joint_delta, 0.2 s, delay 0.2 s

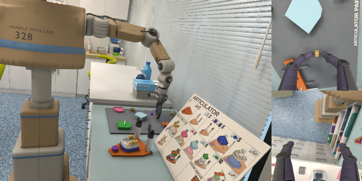R joints 142 28 -98 117 -84 49 88, 285 -196 424, 0 0 -100, 0 100 0, 126, tips 0 -74 146, 0 74 147. L joints 73 94 -118 81 -45 8 63, 156 652 31, 1 -1 -100, -96 29 -1, 24, tips 0 21 146, 0 -20 146. Torso joints 674. Base. Camera 1106 102 509, -88 36 -30, 33 93 15

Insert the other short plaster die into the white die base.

R500500500501500500500500 L494495493496513502504495t500495500i500505500
